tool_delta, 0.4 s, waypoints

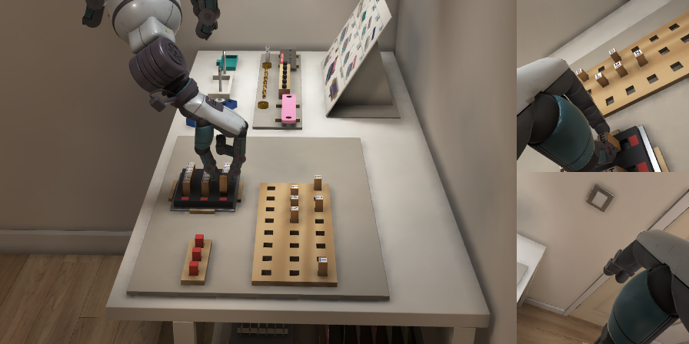R -132 246 900, 0 100 0, 98 0 -21, 119, tips 21 -14 152, 30 130 154, 6 130 155. L -75 691 1367, 0 100 1, -100 0 -6, 2, tips 21 -43 153, 24 -73 155, 9 -56 78. Camera 768, 0 45 89, 100 1 0

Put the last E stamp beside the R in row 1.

R500500500i500500500m500500500 L500499502502500501498t501492497i501509497m500501501
